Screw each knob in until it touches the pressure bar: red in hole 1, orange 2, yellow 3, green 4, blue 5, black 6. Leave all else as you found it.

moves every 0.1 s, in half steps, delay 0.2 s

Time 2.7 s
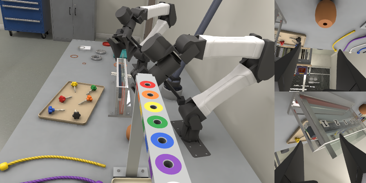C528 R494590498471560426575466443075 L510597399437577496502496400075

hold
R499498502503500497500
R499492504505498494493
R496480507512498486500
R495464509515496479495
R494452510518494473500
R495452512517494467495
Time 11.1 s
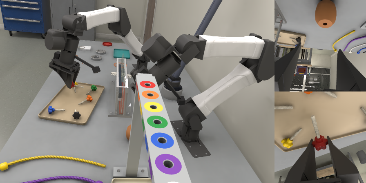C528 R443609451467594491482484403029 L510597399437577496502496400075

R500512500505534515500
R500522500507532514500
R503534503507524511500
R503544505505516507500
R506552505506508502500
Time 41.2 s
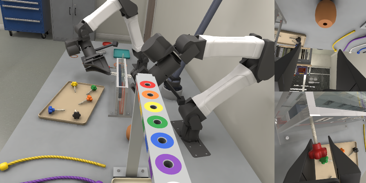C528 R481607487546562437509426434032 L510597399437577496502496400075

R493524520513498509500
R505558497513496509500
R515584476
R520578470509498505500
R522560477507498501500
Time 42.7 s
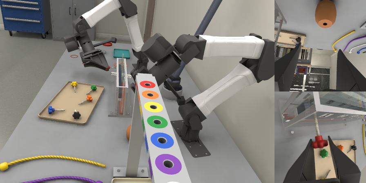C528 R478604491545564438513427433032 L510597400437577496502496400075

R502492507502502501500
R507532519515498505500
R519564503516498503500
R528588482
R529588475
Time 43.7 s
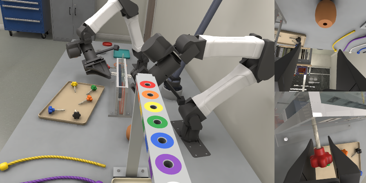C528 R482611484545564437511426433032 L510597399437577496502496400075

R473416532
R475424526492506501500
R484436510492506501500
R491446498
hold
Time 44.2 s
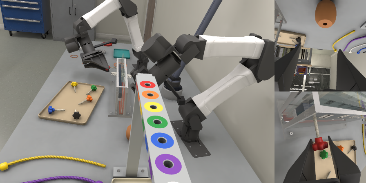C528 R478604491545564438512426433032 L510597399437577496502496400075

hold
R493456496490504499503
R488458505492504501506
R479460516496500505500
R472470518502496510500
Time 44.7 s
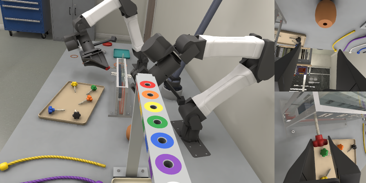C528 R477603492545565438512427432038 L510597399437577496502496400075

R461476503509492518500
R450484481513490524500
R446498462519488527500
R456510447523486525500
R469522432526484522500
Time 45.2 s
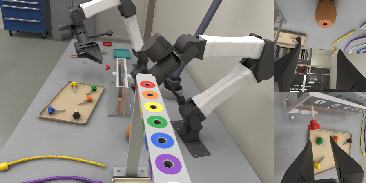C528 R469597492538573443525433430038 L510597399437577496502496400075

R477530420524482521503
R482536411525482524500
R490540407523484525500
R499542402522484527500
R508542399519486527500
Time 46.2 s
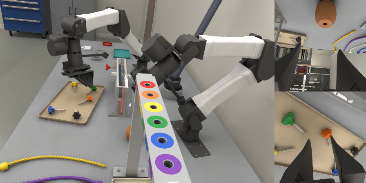C528 R463611451510596475562474426041 L510597399437577496502496400075

hold
R503508497
hold
R499510502
R500518500503500500500
R500528500
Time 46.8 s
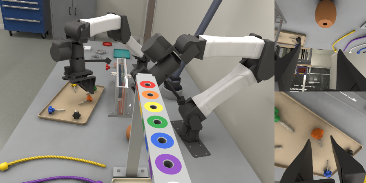C528 R465613446505597476565479427041 L510597399437577496502496400075

R502544501506498500500
R506552505507496498500
R505550504507496498500
R503546505
R503540503
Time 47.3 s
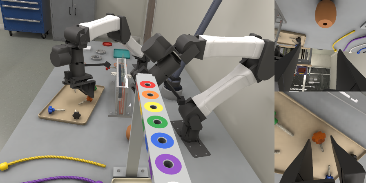C528 R465617446506597477566479428041 L510597399437577496502496400075

R505534504506496500500
hold
hold
R502516501
R502516501503498500460
hold
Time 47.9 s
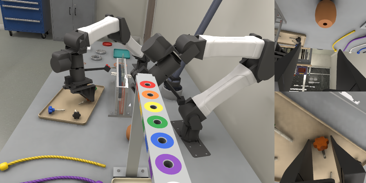C528 R465622446507597479567480428041 L510597399437577496502496400075

hold
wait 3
R502506501
R503492503
R500470503502502501500
R499456504500506500500
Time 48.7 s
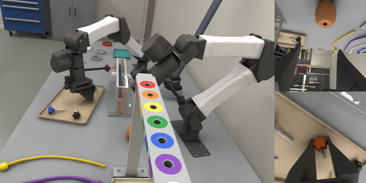C528 R466622446507598479567480428029 L510597399437577496502496400075

R499456504500516500500
R494462500499526502500
R487468500496536502500
R480470502495542503500
R478474505496544502500
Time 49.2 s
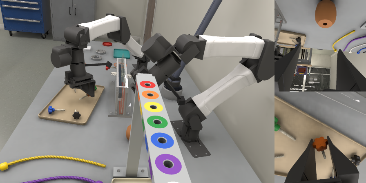C528 R466616447506598480558480421029 L510597399437577496502496400075

R476480503496544502500
R476486503496544502500
R478488505497544503500
R476488503496546502500
R475486502496546502500
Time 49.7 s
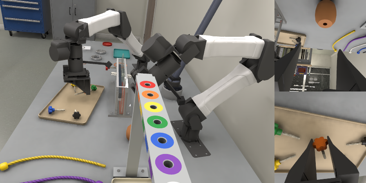C528 R462614448500598478528479406029 L510597399437577496502496400075

R473484504493546502500
R472484505493544502500
R472486505493544502500
R471486504493544502500
R472486505493546502500
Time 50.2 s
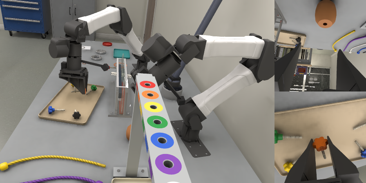C528 R457614449493597478493477403029 L510597399437577496502496400075

R472484508493544502500
R469484508492544503500
R469488508490542502500
R472498508490538502500
R477512509493530502500
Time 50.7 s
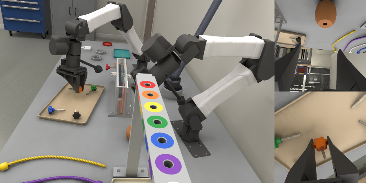C528 R452613450485596478461474412029 L510597399437577496502496400075

R482522509495520503500
R486526507496512505500
R490516505
R492504503
R490494502
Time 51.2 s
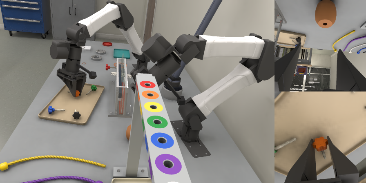C528 R448620451482596478446472420029 L510597399437577496502496400075

R490492502496504505514
hold
hold
hold
hold
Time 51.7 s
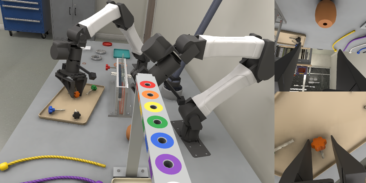C528 R448620451481595476446470421043 L510597399437577496502496400075

hold
R495486506
R496474505
R497454503502500501500
R497432497499498504500
R495428493496488507500
R498444496499478510500
R505462497502468510500
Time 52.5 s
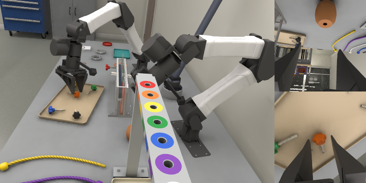C528 R449616451482596478447472420043 L510597399437577496502496400075

R504472498504462511500
R506482500505458512500
R507492498505458512500
R510500498507458511500
R508504499508456509500
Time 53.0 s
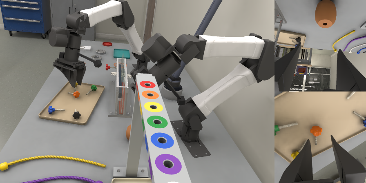C528 R449608451480595475473470409043 L510597399437577496502496400075

R504504498508456509500
R503504497508458509500
R504504498508456509500
R504504498508456509500
R501504498508456509500
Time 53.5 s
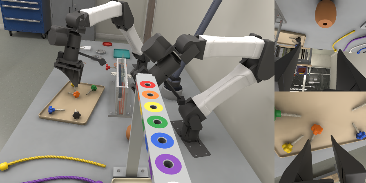C528 R450607452480594473507474404043 L510597399437577496502496400075

R500502497507458511500
R500502497507456511500
R501504498508456509500
R500504497508458509500
R500504497508458509500
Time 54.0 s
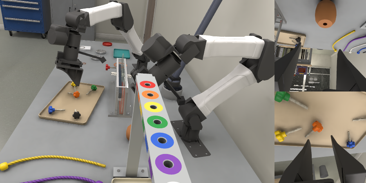C528 R449606452480594471541482411043 L510597399437577496502496400075

R500506497508458509500
R503508500511458509500
R504512501513458509500
R506514505518458510500
R503516508519460511500
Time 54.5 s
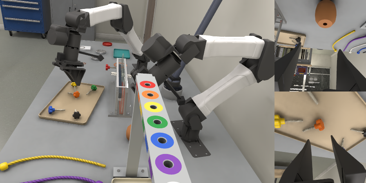C528 R448606453480594471569492428043 L510597399437577496502496400075

R502516510519460511500
R500514506518460510500
R500514506518460510500
R499514504519460511500
R498514506519460511500
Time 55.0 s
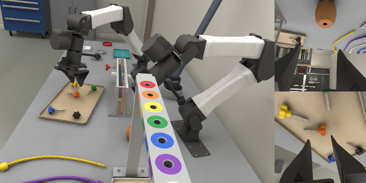C528 R449608454481595477588507454043 L510597399437577496502496400075

R499516504521460510500
R499514504519460508500
R499512504519460508500
R497510503519460508500
R499512502522460508500
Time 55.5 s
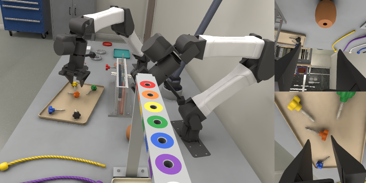C528 R449610456479596484597517482043 L510597399437577496502496400075

R499514502523460507500
R498512499520458507500
R498510499520458507500
R498510499520460507500
R500514500523460507500
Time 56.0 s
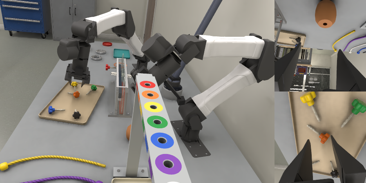C528 R448611455477597490595524519043 L510597399437577496502496400075

R500514497523460504500
R501514496523460504500
R501510493522460505500
R501506490522458505500
R501506490522458505500
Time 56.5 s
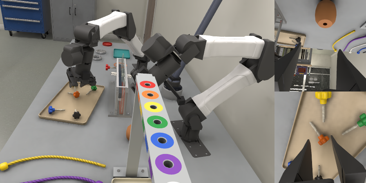C528 R448612455476597497585523548043 L510597399437577496502496400075

R501508490523460504500
R501508490521462503500
R502508488519462503500
R501508490516468503500
R502510494514478502500
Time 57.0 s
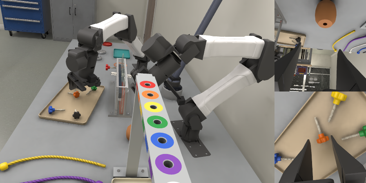C528 R448612453473596504562515577043 L510597399437577496502496400075

R503510500510488501500
hold
hold
R502514501
R504522501
R507534504
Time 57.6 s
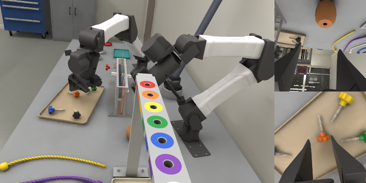C528 R449612451471596505552511584043 L510597399437577496502496400075

R509540505502498501500
R509536505
R507520501
R504502495
R502496494
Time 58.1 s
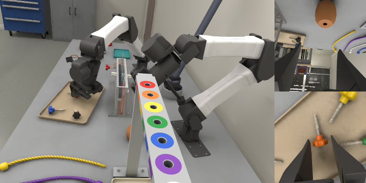C528 R450621452472596507552509585043 L510597399437577496502496400075

hold
R502496494
R502496494
R502496494494500500460
R504496493494500500460
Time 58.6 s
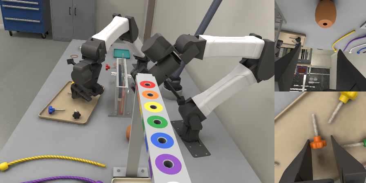C528 R450622453471595508552509585043 L510597399437577496502496400075

R502496494494500500460
hold
hold
R502496494496500499460
hold
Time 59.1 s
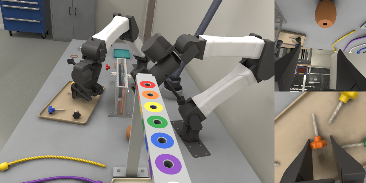C528 R450622452470595507552510585030 L510597399437577496502496400075

hold
R504496495
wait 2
R503486497
R501474498498500499500
R504456501497504497500
R503444503491508495500
R504450511488516490500
R503460524483524486500
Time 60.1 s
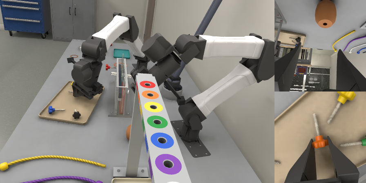C528 R450619453471595508552509585029 L510597399437577496502496400075

R502466531480530483500
R504468535479534482500
R510472537481534479500
R514476539483534477500
R517478538483532477500
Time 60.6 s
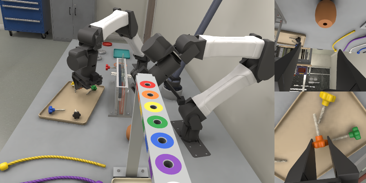C528 R451614457481598503565511575029 L510597399437577496502496400075

R520478535484532479500
R520476532484532479500
R518476531484534479500
R518474531483534477500
R521474531484534476500
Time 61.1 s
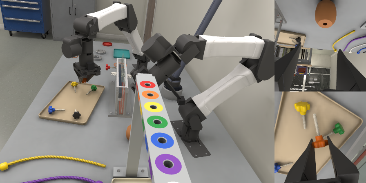C528 R454610465499600491585505552029 L510597399437577496502496400075

R524472528484532476500
R526472525485532477500
R526470525485532477500
R526470525485532477500
R524476521487532476500
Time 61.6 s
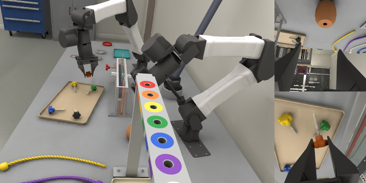C528 R458606471512597479595495531029 L510597399437577496502496400075

R523486517488532474500
R519498511492532472500
R518504510495532472500
R518504507496532473500
R516506506496532473500
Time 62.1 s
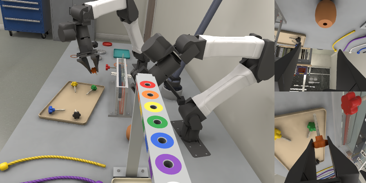C528 R464603476525591466597475505029 L510597399437577496502496400075

R516506506498532472500
R516504503496532471500
R516504503498530469500
R516504503498530469500
R513504503500530469500
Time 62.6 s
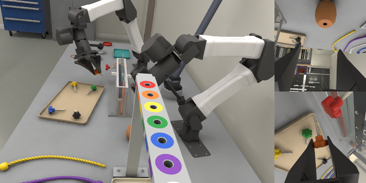C528 R467605477535583457587455482029 L510597399437577496502496400075

R512506505502530467500
R510504503500530466500
R509504502500530466500
R509506502501530464500
R509504502501528464500
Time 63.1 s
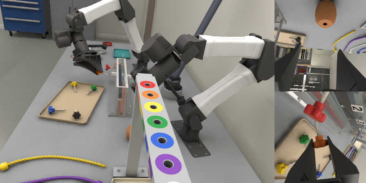C528 R470605478542574448568436465029 L510597399437577496502496400075

R507502501500528463500
R504498501499528465500
R503498503500528463500
R503498503500528463500
R504498501500526466500
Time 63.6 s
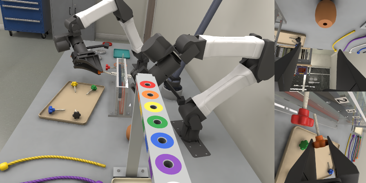C528 R471604479547563438541422452029 L510597399437577496502496400075

R508498499499522470500
R517498499498514477500
R525496498497508485500
R524494497
R520490496496504499500
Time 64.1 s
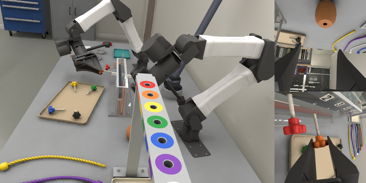C528 R473604479549552430513416447029 L510597399437577496502496400075

R514488496
R511488496
hold
hold
R502490494497498497500
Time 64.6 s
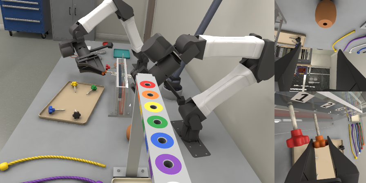C528 R476604479548551429510416447029 L510597399437577496502496400075

R502490491
R501490490497498497500
R501492490497498495500
R505492494
R510492498
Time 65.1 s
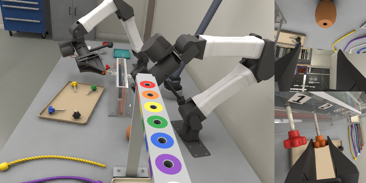C528 R477604478549551429510416447029 L510597399437577496502496400075

R514494499
R516494500500498494500
R516492500
hold
hold
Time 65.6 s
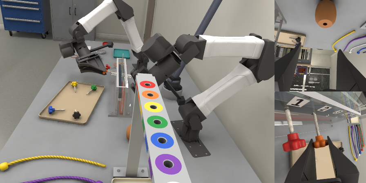C528 R478604479550551430510416446029 L510597399437577496502496400075

hold
R507492498511502496500
R507494498524502497500
R507496498534502497500
R507498498538502498500
R508496499538502498500
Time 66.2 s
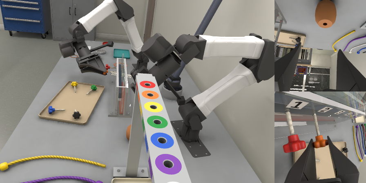C528 R478604479551556434509421439029 L510597399437577496502496400075

R508496499537502497500
R508496499534502497500
R506496500533502499500
R488500495519504506500
R471504491505504512500
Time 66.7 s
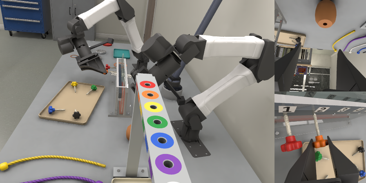C528 R478605479548573451509440420029 L510597399437577496502496400075

R469504490498502514500
hold
hold
R487502494498500506511
R496502499499500502500
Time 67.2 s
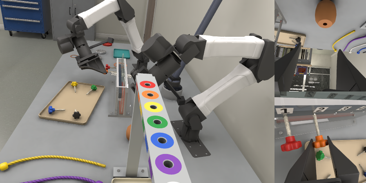C528 R477605479546577455509446417029 L510597399437577496502496400075

R497502500506502502500
R498504499512504505500
R497504500523506507500
R498502496531506510500
R500498494534506513500
